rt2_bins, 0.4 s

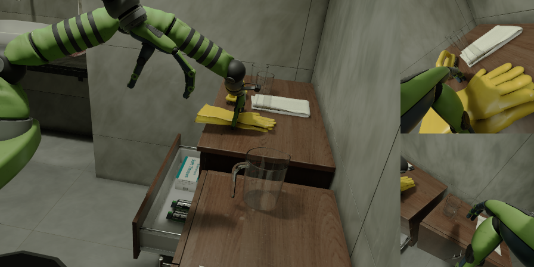R 581 96 854, 0 0 -100, 100 0 0, 118, tips 15 -28 141, 23 110 144, 6 110 144. L 757 568 577, 0 2 -100, -8 -100 -2, 118, tips 15 42 133, 23 -124 137, 6 -126 135. Camera 804 -680 1169, -13 87 -47, 98 18 7

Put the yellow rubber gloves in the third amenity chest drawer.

0 128 128 128 128 128 128 0 128 128 128 128 128 128 128 128 128 128 128 128 128 128 128 0 128 124 130 128 128 128 128 132 131
